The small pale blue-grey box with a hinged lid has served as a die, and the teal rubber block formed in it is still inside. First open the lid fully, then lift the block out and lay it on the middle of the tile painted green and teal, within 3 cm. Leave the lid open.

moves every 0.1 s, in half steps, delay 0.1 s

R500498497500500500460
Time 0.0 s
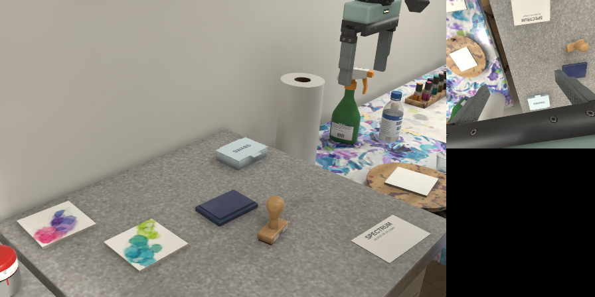C526 R560565466500600500431500428110e609453419

R490508504504500504460
R474524516509500510460
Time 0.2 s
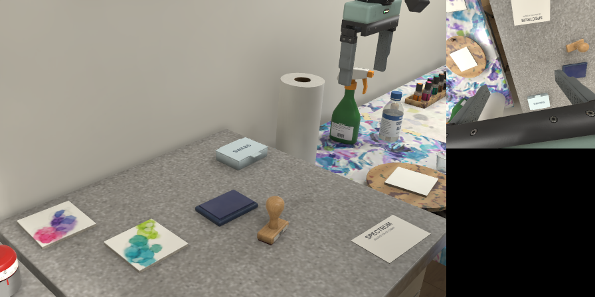C526 R560565466500600500431500428110e609453419

R453546529515500516500
R437562538520500522460
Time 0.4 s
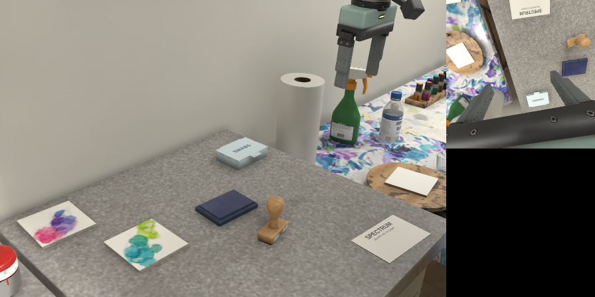C526 R556569469494600505430500428070e605454421

R429572543524500524460
R427576545524500524460
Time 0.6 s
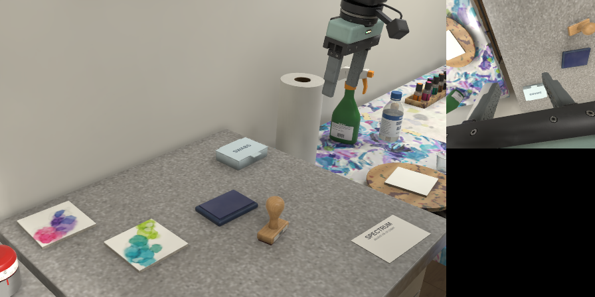C526 R549576473487598513430500428070e599456426

R427578545523500525460
R430578545523500525460
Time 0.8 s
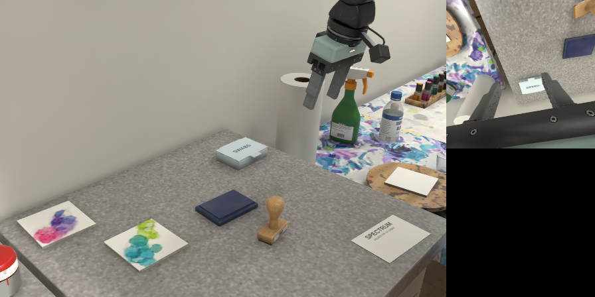C526 R542584478479596520431500428037e591459432

R434580544524500527463
R436582539526500525500
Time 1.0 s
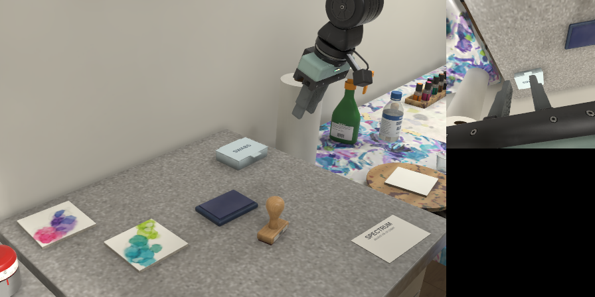C526 R535592482471592527431500428030e582464438

R443578535524500524500
R452566530520500522500
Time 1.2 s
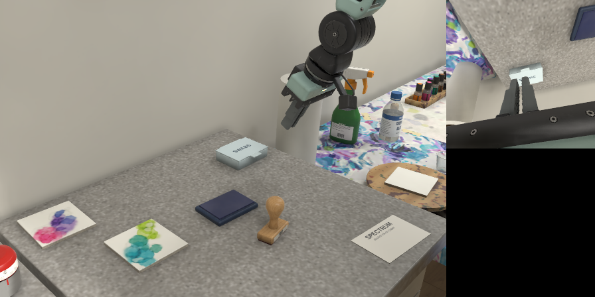C526 R529601486464587535431500428000e572470443

R466548520513500515500
R481532512507500507500
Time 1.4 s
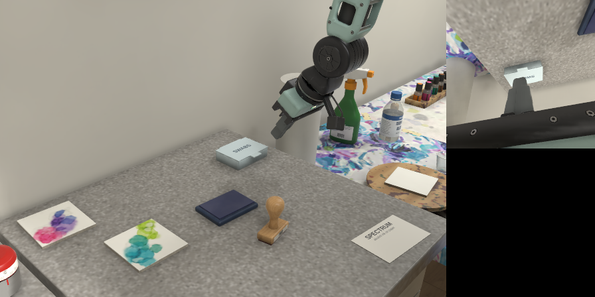C526 R525606489460583539431500428000e567476448

R488516505
hold
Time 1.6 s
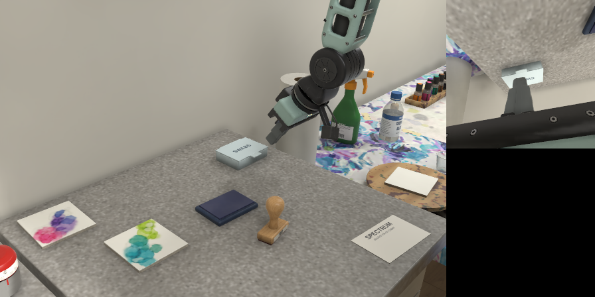C526 R524608489459582540431500428000e565478449

hold
hold
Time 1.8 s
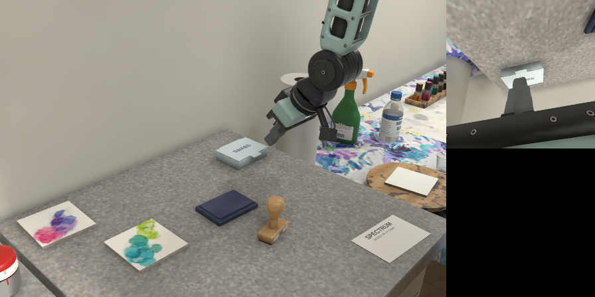C526 R524608489459582540431500428000e564478449

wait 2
R503498497
R503496497
hold
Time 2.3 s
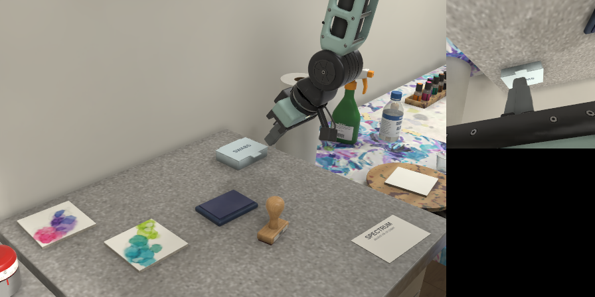C526 R524608489459582540431500428000e565478449

hold
hold
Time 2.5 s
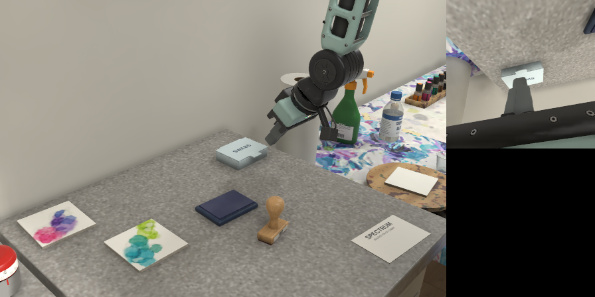C526 R524608489459582540431500428000e565478449

R497518500
R494540503
R493556507
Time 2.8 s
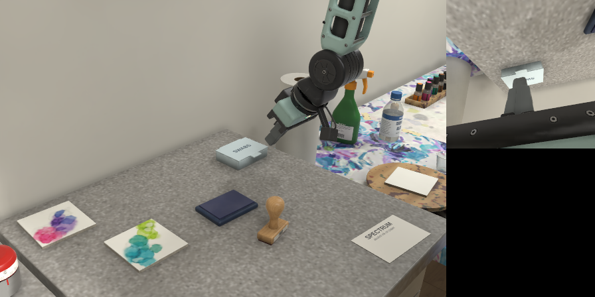C526 R524609489459582540431500428000e564479450

R491556508
R490546509
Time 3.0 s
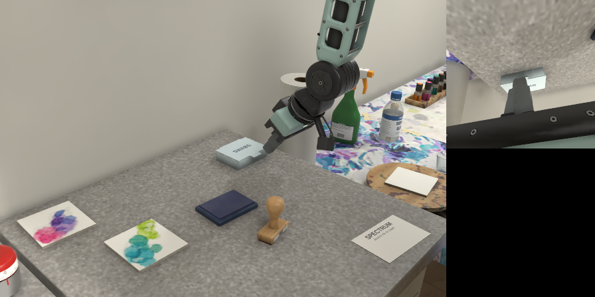C526 R523616490459582540431500428000e559486454

R490534507
R488520511
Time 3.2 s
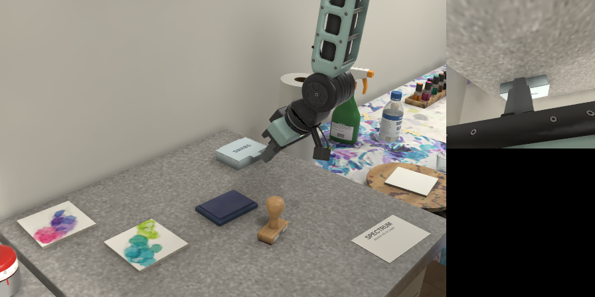C526 R522621492459582540431500428000e556490456

R490510509
R490502509
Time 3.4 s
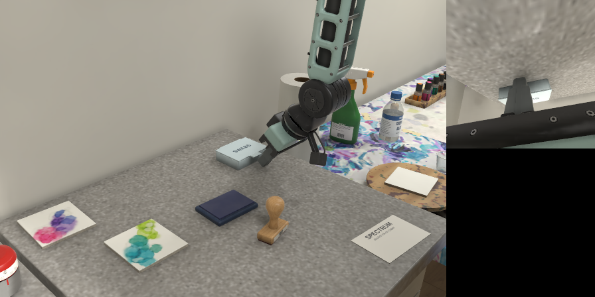C526 R520623493459582540431500428000e556491457

R494498505
R497492503
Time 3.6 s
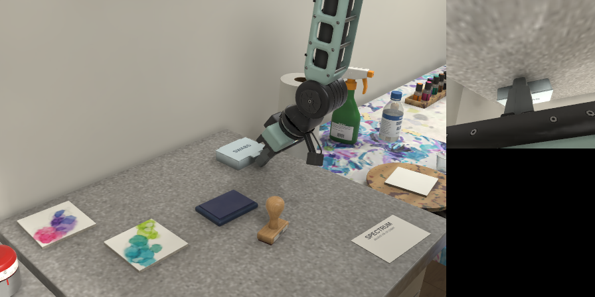C526 R519623494459582540431500428000e555491457

R500484500
R499476499
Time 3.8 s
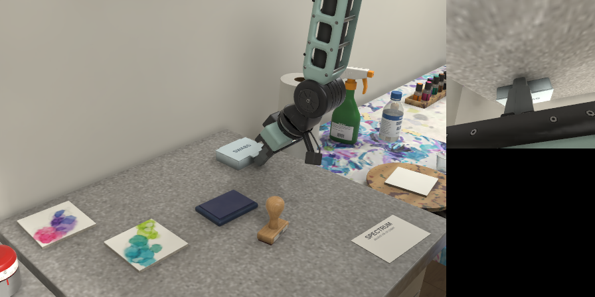C526 R519622494459582540431500428000e556491457

R499472499
R496468501
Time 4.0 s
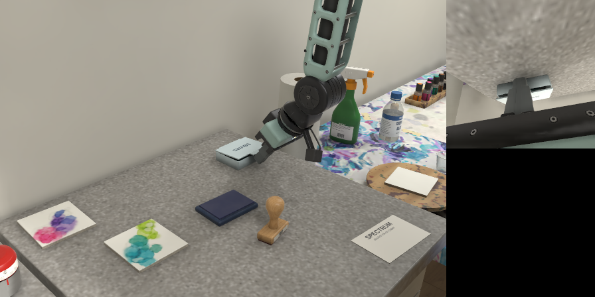C526 R519620494459582540431500428000e557488456

R496466504
R493464507
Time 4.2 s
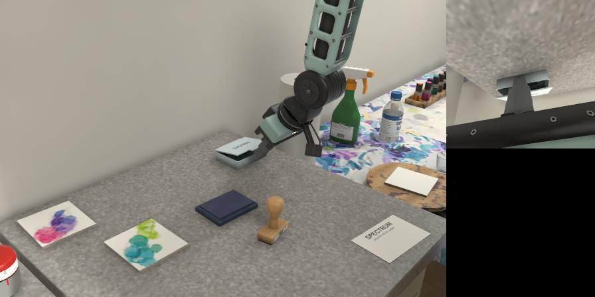C526 R519617494459582540431500428000e559486454

R491466508
R490468509
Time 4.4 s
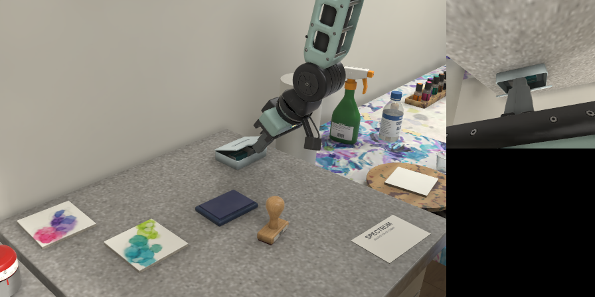C526 R518614495459582540431500428000e560484453

R490472509
R488474511
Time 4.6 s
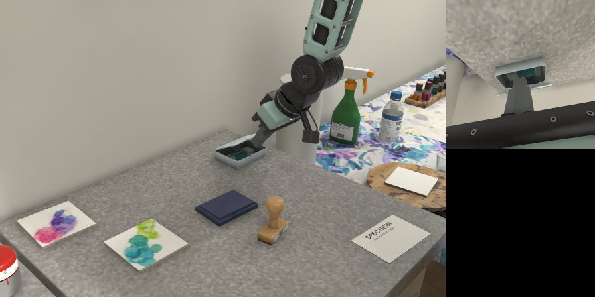C526 R517611496459582540431500428000e562482452

R488476511
R487478512499500499500
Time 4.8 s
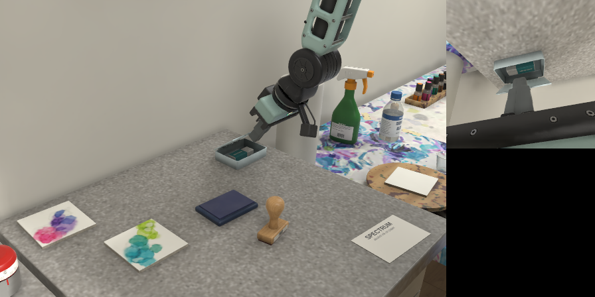C526 R515609497459582540431500428000e563481452

R487480512496500496500
R488484511495500494500
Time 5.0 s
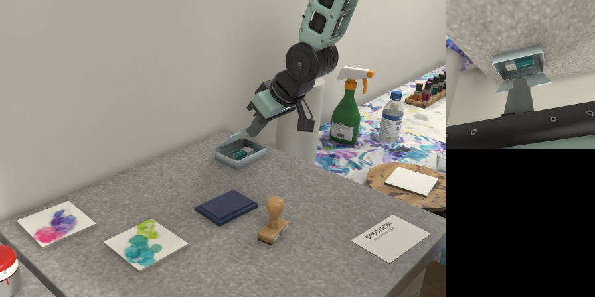C526 R514607499459583539431500428000e563480451

R488484511495500494500
R487484512495500494500
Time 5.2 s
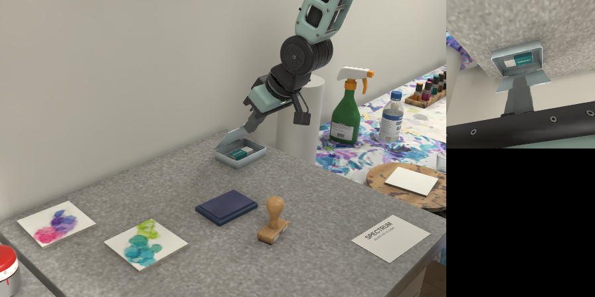C526 R513605500461584537431500428000e564480451

R487486512495500494500
R487488512496500496500
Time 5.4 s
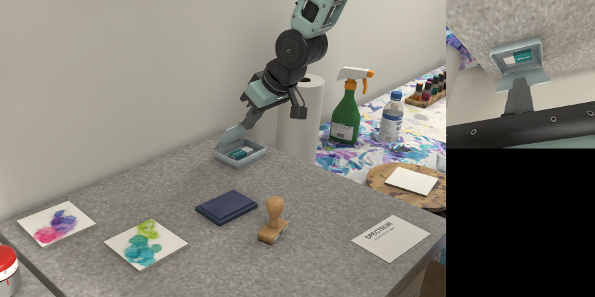C526 R511604502463586536431500428000e564480451

R485490511496500496500
R484492512495500494500
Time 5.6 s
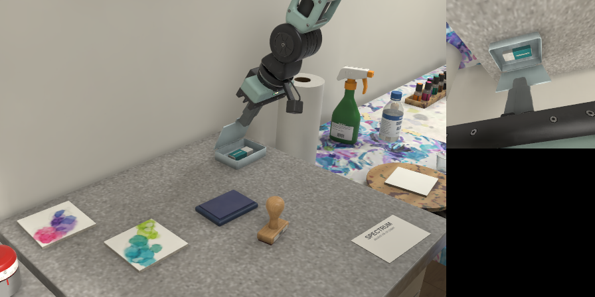C526 R510603503464587534431500428000e564480452

R485492513495500494500
R485494513495500494500
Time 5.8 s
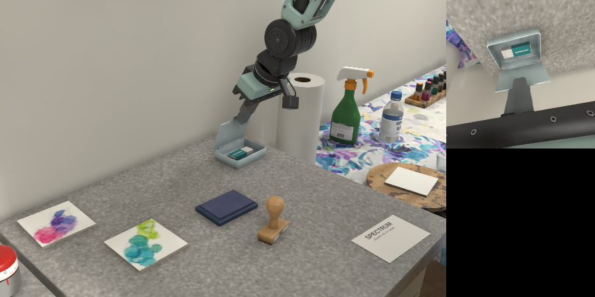C526 R508603504466588533431500428000e564481452

R485496513496500496500
R484496512496500496500
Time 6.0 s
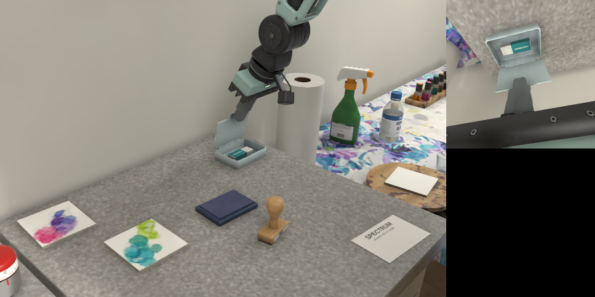C526 R507602506468590531431500428000e563482453

R485498513495500494500
R485498513495500494500
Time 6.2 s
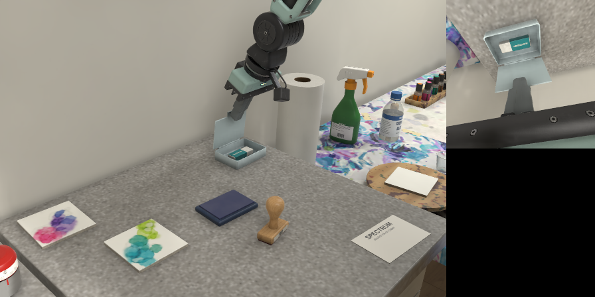C526 R505602507469590530430500428000e562483454

R485500513495500494500
R484500512496500496500
